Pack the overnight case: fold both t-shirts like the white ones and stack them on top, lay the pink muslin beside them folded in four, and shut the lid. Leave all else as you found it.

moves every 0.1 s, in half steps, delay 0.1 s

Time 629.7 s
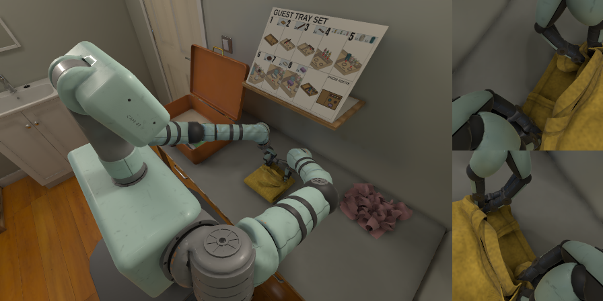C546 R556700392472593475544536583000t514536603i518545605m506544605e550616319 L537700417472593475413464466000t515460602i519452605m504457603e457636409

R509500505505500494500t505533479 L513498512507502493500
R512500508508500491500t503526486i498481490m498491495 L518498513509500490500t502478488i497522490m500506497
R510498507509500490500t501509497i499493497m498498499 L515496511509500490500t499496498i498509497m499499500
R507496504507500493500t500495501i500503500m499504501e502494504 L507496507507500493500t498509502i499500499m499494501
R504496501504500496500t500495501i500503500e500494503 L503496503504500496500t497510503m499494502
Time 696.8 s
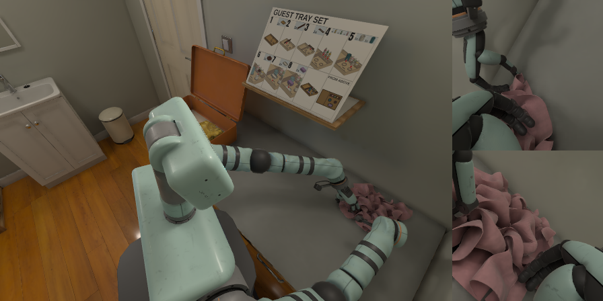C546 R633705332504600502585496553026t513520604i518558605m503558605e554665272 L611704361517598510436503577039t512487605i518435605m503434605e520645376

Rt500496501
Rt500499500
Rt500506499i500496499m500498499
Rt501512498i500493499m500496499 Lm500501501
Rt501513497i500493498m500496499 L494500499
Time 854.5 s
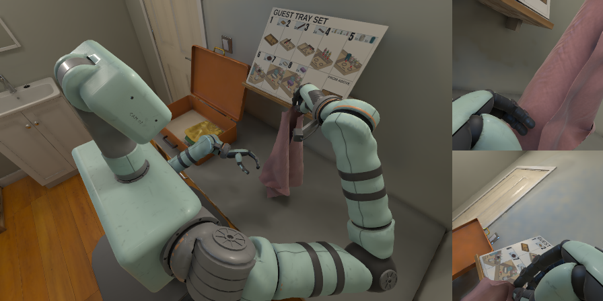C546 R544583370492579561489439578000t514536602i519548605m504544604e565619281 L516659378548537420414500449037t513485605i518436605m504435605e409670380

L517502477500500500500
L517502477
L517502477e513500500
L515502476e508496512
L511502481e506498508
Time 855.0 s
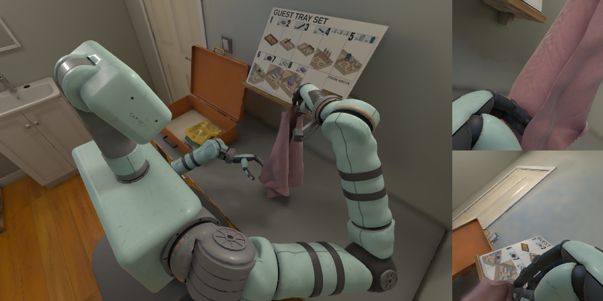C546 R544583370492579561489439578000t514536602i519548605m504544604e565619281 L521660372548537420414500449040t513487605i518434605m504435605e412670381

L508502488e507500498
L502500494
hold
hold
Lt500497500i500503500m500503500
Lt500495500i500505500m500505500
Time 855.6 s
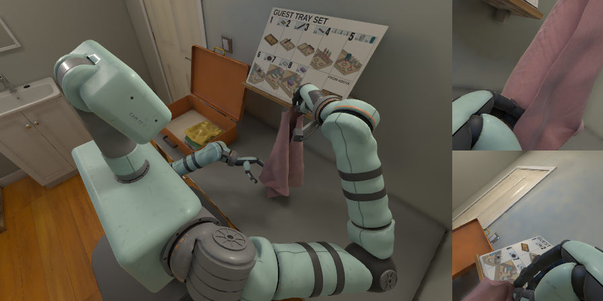C546 R544583370492579561489439578000t514536602i519548605m504544604e565619281 L523661369548537420414500449039t513487605i518435605m504435605e413670381

Lt500498500i500501500m500501500
Lt501492498i500505499m500502499
Lt500496500i500505500m500504500
Lt500496500
Li500504501m500504501
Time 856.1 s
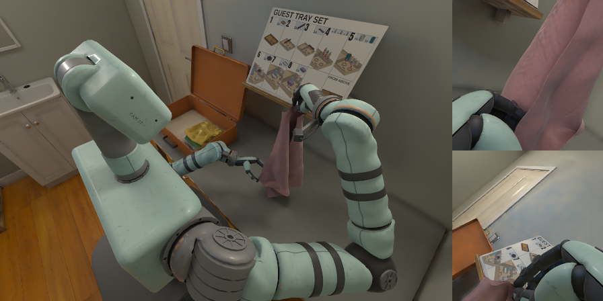C546 R544583370492579561489439578000t514536602i519548605m504544604e565619281 L523661370548537420414500449026t513480604i518441605m504440605e413670381

Lt499500500i500501500m500501500
Lt500493499i500505499m500502499
Lt500499500i500502500m500501500
Lt501494499i500506499m500503500
Lt500501500i500499500m500501500
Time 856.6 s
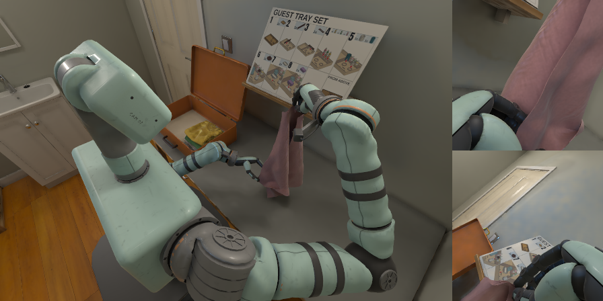C546 R544583370492579561489439578000t514536602i519548605m504544604e565619281 L523661370548537420414500449018t513476604i518446605m504444605e413670381

Lt500497499i500503499
Lt500501501i500501500m500502500
Lt500498501i500503501m500504501
Lt500498501m500504500
Lt500496499i500502499m500501499
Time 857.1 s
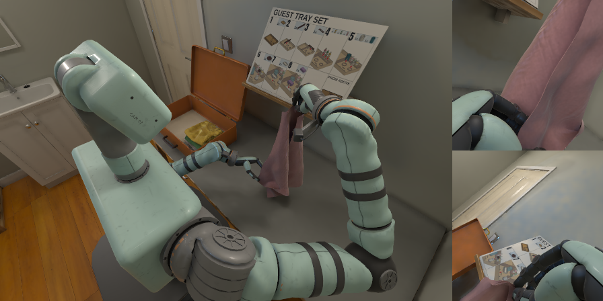C546 R544583370492579561489439578000t514536602i519548605m504544604e565619281 L523661370548537420414500449014t513474604i518449606m504447606e413670381

Lt501488496i500508497m500504498
Lt500498500i500504500m500503500
Lt499499501m500503501
Li500501501m500503501
Lt500498501i500504500m500504500
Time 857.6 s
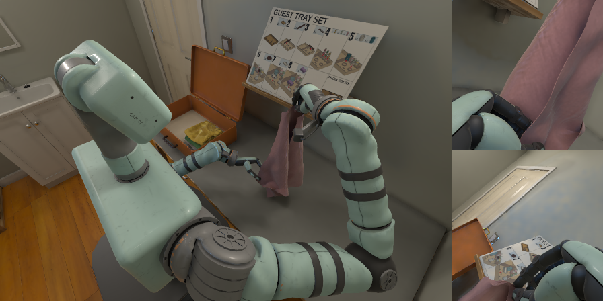C546 R544583370492579561489439578000t514536602i519548605m504544604e565619281 L523661370548537420414500449004t513469604i518454605m504451605e413670381

Lt500496500i500505500m500505500
Lt500495500i500505499m500505500
Lt500495500i500506498m500505500
Lt500493500m500506500
Lt500498499m500507499
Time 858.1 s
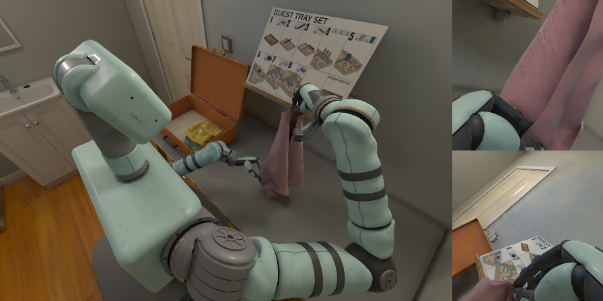C546 R544583370492579561489439578000t514536602i519548605m504544604e565619281 L523661370548537420414500449000t512468606i518457606m504456606e413670381

Lt501488496i499506498m500504497
Lt502478493i498512495m500508496
Lt503472490i498515493m501508495
hold
hold
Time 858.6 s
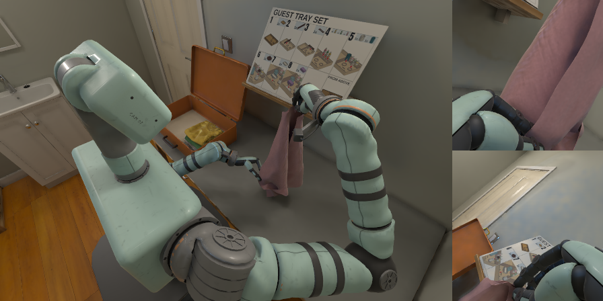C546 R544583370492579561489439578000t514536602i519548605m504544604e565619281 L523661370548537420414500449000t512467606i517456606m505458606e413670381

Li499517492
hold
hold
hold
hold
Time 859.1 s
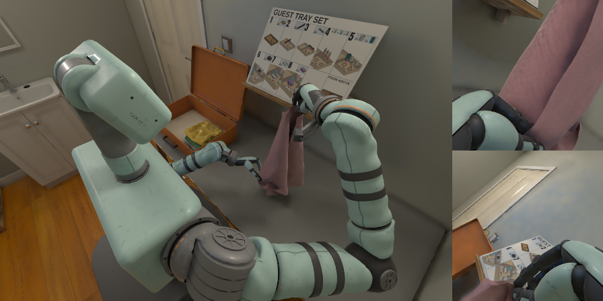C546 R544583370492579561489439578000t514536602i519548605m504544604e565619281 L523661370548537420414500449000t512467606i518456606m506458606e413670381

hold
hold
hold
hold
hold
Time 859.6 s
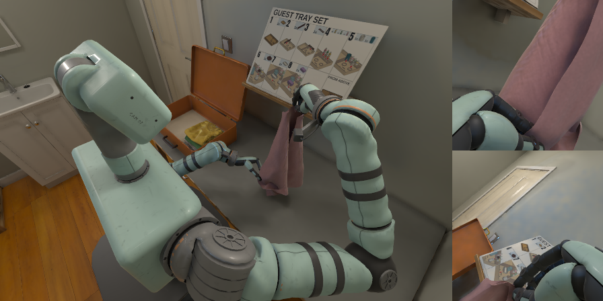C546 R544583370492579561489439578000t514536602i519548605m504544604e565619281 L523661370548537420414500449000t512467606i518456606m506458606e413670381

hold
hold
hold
hold
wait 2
R504498495500502500500 L492492512506498500500
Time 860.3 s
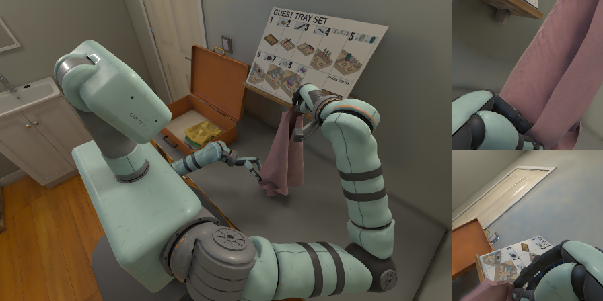C546 R544583370492579561489439578000t514536602i519548605m504544604e565619281 L523661370548537420414500449000t512467606i518456606m506458606e413670381

R512498489502504501500 L486484525513496498500
R520498486502506501500 L481478537517494496500
R524500484501508498500 L479474543521492497500
R524502484501508498500 L476468546524492497500
R523504486500508500500 L478468547524492497500
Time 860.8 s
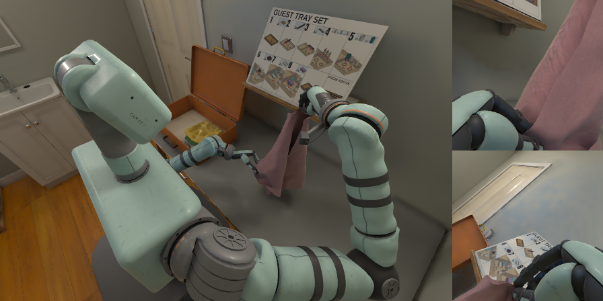C546 R549583367495578562493438578000t514536602i519548605m504544604e564620278 L520658377552546428417508445000t512467606i518456606m506458606e410669385

R522504487500510500500e496512489 L482466545522492496500e493494518
R523506486500510500500 L482466542522492496500
R520508486500508500500 L482464542524490497500
R519510487501508498500 L483460544524490497500
R518514489501508498500 L485458542522492496500
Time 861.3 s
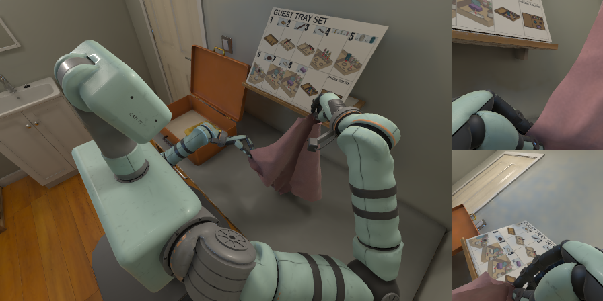C546 R556586363500578563500437578000t514536602i519548605m504544604e563623272 L515648392559560446422525442000t512467606i518456606m506458606e408666393

R518516489500508500500 L486458541522492496500
R515516489500508500500 L487456539522492496500
R513518491500510500500 L489456538524492497500
R512518492500510500500 L490454536524490497500
R511520494501508498500 L493452536522490496500
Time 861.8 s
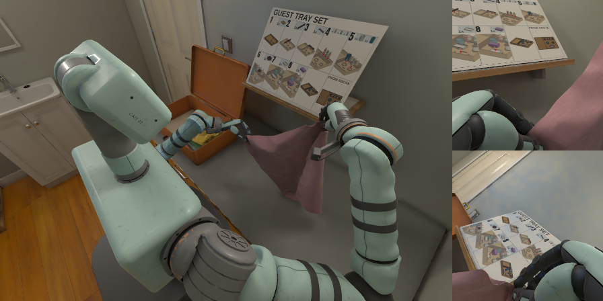C546 R561591361505578563506437577000t514536602i519548605m504544604e561628268 L512637404565568465428540444000t512467606i518457606m506458606e408662401

R511522494501508498500e484528497 L494450534522492496500
R510524495500508500500 L495450533521492497500
R506524500500508500500 L497450531521490497500e520486525
R503524503500508500500 L496450529524490497500e524486524
R503524503500508500500 L499448528524492497500
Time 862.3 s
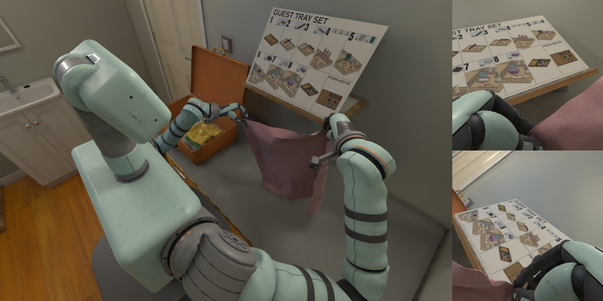C546 R564597360510577563511436576000t514536602i519548605m504544604e557634267 L511625413569571483433552447000t512467606i518457606m506458606e412658408

R503526503502508501500 L501446527524492497500
R500528503503508500500 L502446525522492496500
R499526504501508498500 L503448524522492496500
R500520503500508500500 L503456518518492497500
R499514502 L502468510513494498500
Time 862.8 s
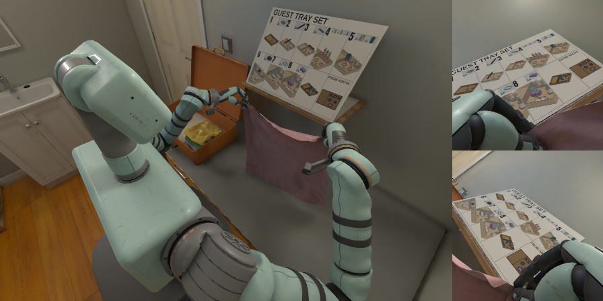C546 R566606361515576563518436574000t514537602i519548605m504544604e552642267 L512610422571570506439566456000t512467606i518457606m506458606e419651417

R497506500 L500482503
hold
L497498500501500498500
hold
hold
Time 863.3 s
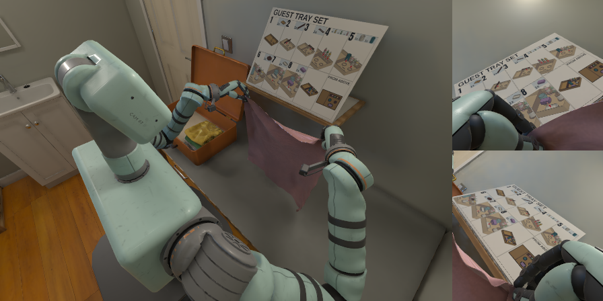C546 R566608361515577563519436574000t514537602i519548605m504544604e551642267 L513608424572569510441568457000t511467606i518457606m506458606e420650417

hold
hold
hold
hold
hold
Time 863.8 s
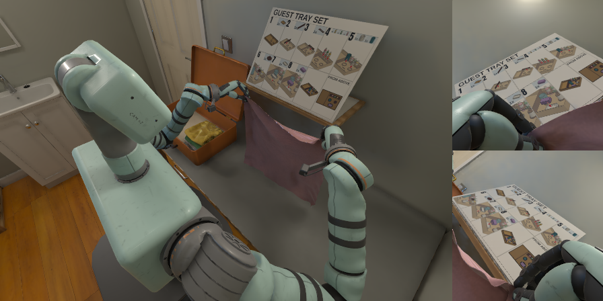C546 R566608361515577562519436574000t514537602i519548605m504544604e551642267 L513608424572569510441568457000t511467606i518457606m506458606e420650417

hold
hold
hold
hold
hold
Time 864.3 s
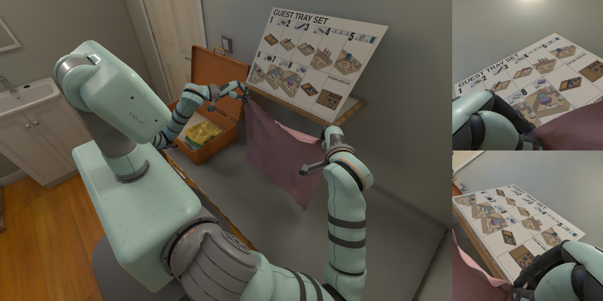C546 R566608361515577562519436574000t514537602i519548605m504544604e551642267 L513608424572569510441568457000t511467606i518457606m506458606e420650417

hold
hold
hold
hold
hold
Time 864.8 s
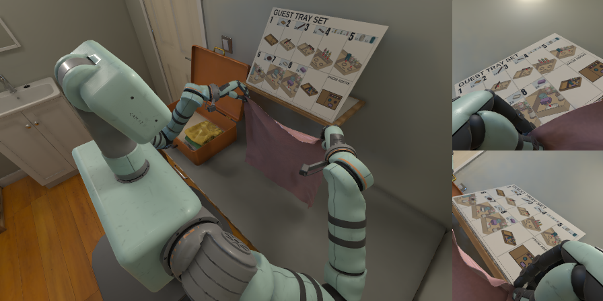C546 R566608361515577563519436574000t514537602i519548605m504544604e551642267 L513608423572569510441568457000t511467606i518457606m506458606e420650417

hold
hold
hold
hold
hold
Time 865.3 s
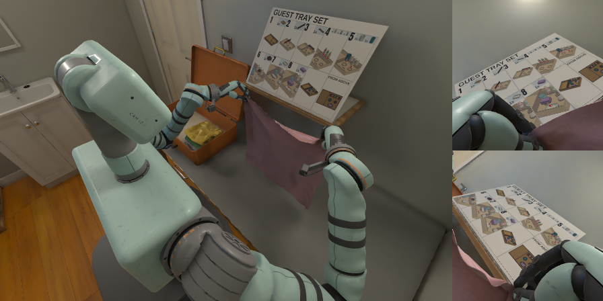C546 R566608361515577563519436574000t514537602i519548605m504544604e551642267 L513608423572569510441568457000t511467606i518457606m506458606e420650417

hold
hold
hold
hold
hold
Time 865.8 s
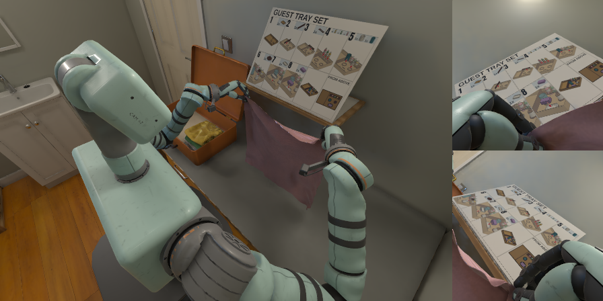C546 R566608361515577562519436574000t514537602i519548605m504544604e551642267 L513608424572569510441568457000t511467606i518457606m506458606e420650417

hold
B496500500
B487500500
B476500500
B465500500
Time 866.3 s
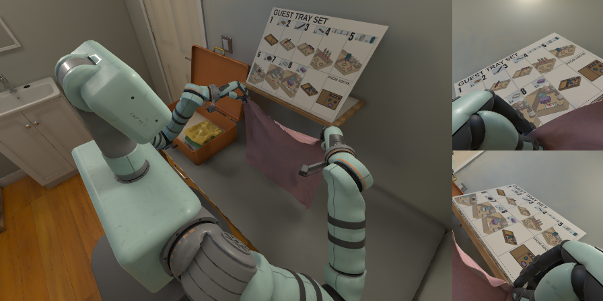C546 R565608361515577562519436574000t514537602i519548605m504544604e550642265 L512608423572569510441568457000t511467606i518457606m506458606e418650416

B455500501
B447500501
L495496496 B441500500
B438500500
B435500501
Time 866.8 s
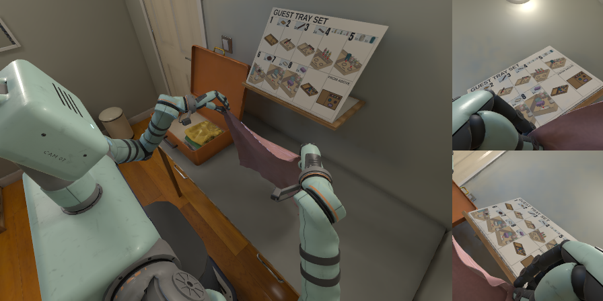C546 R541608341515576563519436574000t514537602i519548605m504544604e525642244 L488608403572568510441569457000t511467606i518457606m506458606e393650394

B435499501
B438499500
B443500500
B448500500
B456500501
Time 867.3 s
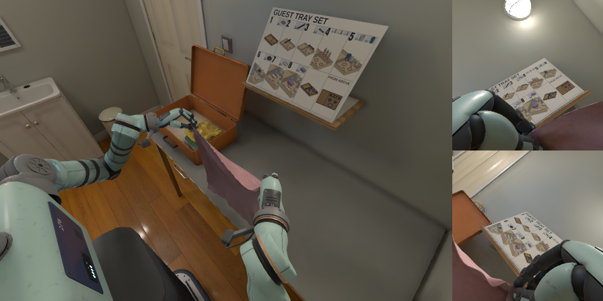C546 R518607320515576563519435574000t514537602i519548605m504544604e504642227 L465607382572568511441569457000t511467606i518457606m506458606e372650376

B466500501
B477500500
B488500500
hold
hold
